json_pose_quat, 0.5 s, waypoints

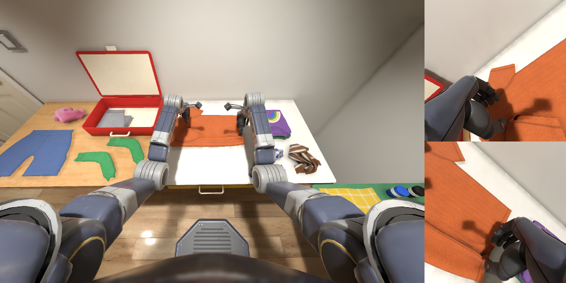R 622 -153 833, -26 0 -96, 96 0 -26, 35, tips 15 22 124, 21 72 125, 4 72 126, -12 72 122, -28 74 109. L 696 148 834, 0 0 -100, -100 0 0, 35, tips 15 -22 124, 21 -72 126, 3 -72 126, -12 -72 122, -27 -74 110. Base. Head 0 54. Camera 107 0 1430, 58 0 -82, 0 -100 0
{"right": {"position": [0.622, -0.153, 0.833], "rotation": [0.092, -0.701, -0.701, 0.095], "gripper": 0.035, "thumb": [0.015, 0.022, 0.124], "index": [0.021, 0.072, 0.125], "middle": [0.004, 0.072, 0.126], "ring": [-0.012, 0.072, 0.122], "little": [-0.028, 0.074, 0.109]}, "left": {"position": [0.696, 0.148, 0.834], "rotation": [0.001, -0.709, 0.706, -0.001], "gripper": 0.035, "thumb": [0.015, -0.022, 0.124], "index": [0.021, -0.072, 0.126], "middle": [0.003, -0.072, 0.126], "ring": [-0.012, -0.072, 0.122], "little": [-0.027, -0.074, 0.110]}, "base": [0.000, 0.000, 0.000], "head": [0.001, 0.950]}

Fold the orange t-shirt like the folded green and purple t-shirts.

{"right": {"position": [0.624, -0.153, 0.832], "rotation": [0.092, -0.701, -0.701, 0.094], "middle": [0.004, 0.071, 0.126], "little": [-0.027, 0.074, 0.109]}, "left": {"position": [0.698, 0.148, 0.833], "middle": [0.004, -0.072, 0.126], "little": [-0.028, -0.073, 0.109]}, "base": [0.073, -0.003, 0.000], "head": [0.003, 0.950]}
